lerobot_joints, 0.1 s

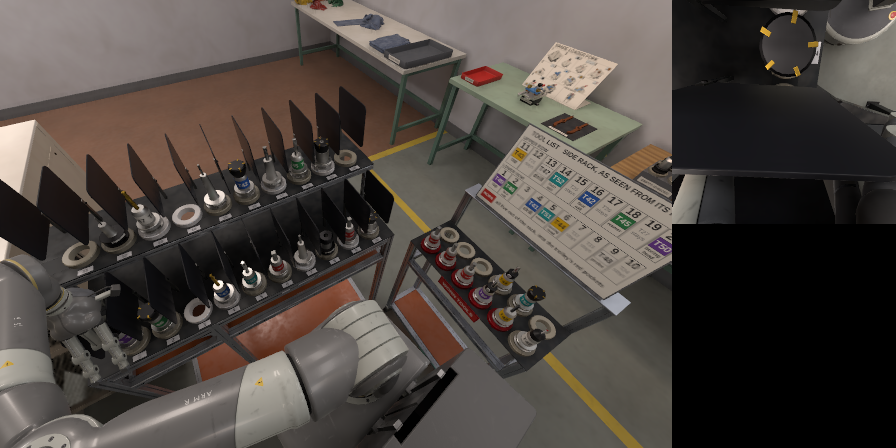R joints -80 80 -80 79 -72 -98 43, 556 424 1100, 0 0 -100, -98 18 0, 24, tips 0 -25 176, 30 124 158, 0 22 177, -30 122 159. Torso joints 979. Base. Head -40 52. Camera -2 109 1842, 47 -40 -79, -64 -77 0
{"j1.pos": -79.7, "j2.pos": 80.2, "j3.pos": -79.8, "j4.pos": 79.2, "j5.pos": -71.6, "j6.pos": -98.3, "j7.pos": 42.9, "grip.pos": 16, "thumb_x.pos": 0.0, "thumb_y.pos": -25.0, "thumb_z.pos": 175.5, "index_x.pos": 30.3, "index_y.pos": 124.0, "index_z.pos": 157.7, "middle_x.pos": 0.0, "middle_y.pos": 22.0, "middle_z.pos": 177.5, "ring_x.pos": -30.3, "ring_y.pos": 122.3, "ring_z.pos": 159.2, "t1.pos": 979.5, "forward.pos": 0.0, "left.pos": 0.0, "turn_left.pos": 0.0, "pan.pos": -40.1, "tilt.pos": 52.0}

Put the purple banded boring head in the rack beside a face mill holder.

{"j1.pos": -79.7, "j2.pos": 79.2, "j3.pos": -80.1, "j4.pos": 79.1, "j5.pos": -72.2, "j6.pos": -99.0, "j7.pos": 43.4, "grip.pos": 15, "thumb_x.pos": 0.0, "thumb_y.pos": -24.7, "thumb_z.pos": 175.4, "index_x.pos": 30.3, "index_y.pos": 124.2, "index_z.pos": 156.5, "middle_x.pos": 0.0, "middle_y.pos": 22.1, "middle_z.pos": 177.4, "ring_x.pos": -30.3, "ring_y.pos": 124.8, "ring_z.pos": 156.8, "t1.pos": 979.5, "forward.pos": 0.0, "left.pos": 0.0, "turn_left.pos": 0.0, "pan.pos": -40.1, "tilt.pos": 52.0}
